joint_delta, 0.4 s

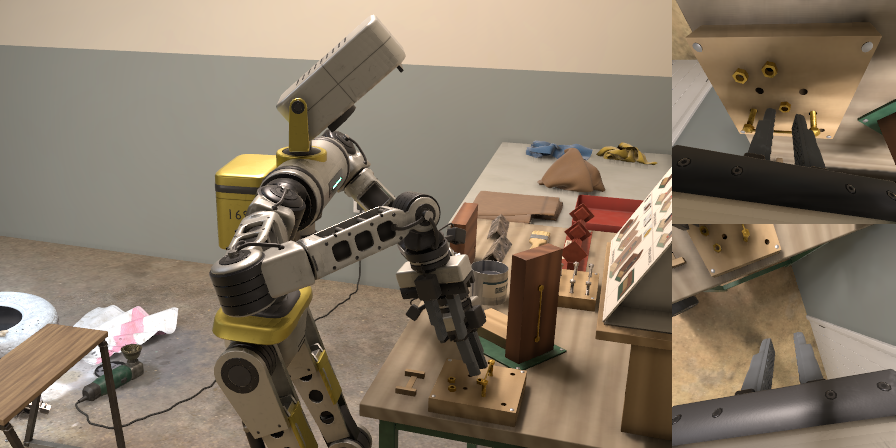R joints 69 85 -53 123 87 -90 140, 385 -361 1053, 30 0 -95, 93 -24 29, 24. L joints 50 -12 -70 82 23 -94 -126, 422 -161 884, 39 -15 -91, 36 93 0, 21. Torso joints 427. Base. Camera 477 -1584 1667, -21 92 -33, 97 22 0

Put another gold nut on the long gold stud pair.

L491504489476497535489500 B500500500
